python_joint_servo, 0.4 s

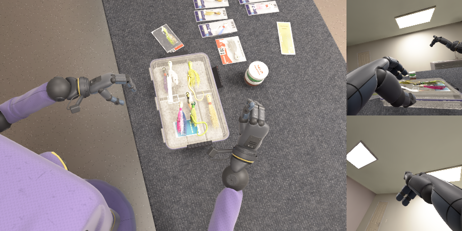R joints 24 54 1 105 125 6 -53, 597 -425 288, 95 29 -13, 20 -20 96, 0, tips 44 84 67, 26 41 107, 7 41 107. L joints 43 12 -41 110 35 -42 37, 514 -72 141, 17 -79 -59, -76 28 -59, 48, tips 16 -9 106, 26 -72 106, 7 -72 106. Torso joints 315. Camera 218 -332 1000, 33 10 -94, 45 -89 6
right.servo_j([0.421, 0.947, 0.015, 1.837, 2.186, 0.097, -0.916])
right.gripper.move(0.000)
right.move_thumb(0.044, 0.084, 0.067)
right.move_index(0.026, 0.041, 0.107)
right.move_middle(0.007, 0.041, 0.107)
left.servo_j([0.751, 0.209, -0.720, 1.923, 0.614, -0.739, 0.645])
left.gripper.move(0.048)
left.move_thumb(0.016, -0.009, 0.106)
left.move_index(0.026, -0.072, 0.106)
left.move_middle(0.007, -0.072, 0.106)
torso.move(0.315)

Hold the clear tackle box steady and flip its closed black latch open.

right.servo_j([0.265, 1.032, 0.112, 1.829, 2.190, -0.187, -0.906])
right.move_index(0.026, 0.040, 0.107)
right.move_middle(0.007, 0.040, 0.107)
left.servo_j([0.818, 0.157, -0.832, 1.860, 0.440, -0.753, 0.658])
left.move_index(0.026, -0.071, 0.106)
left.move_middle(0.007, -0.072, 0.107)
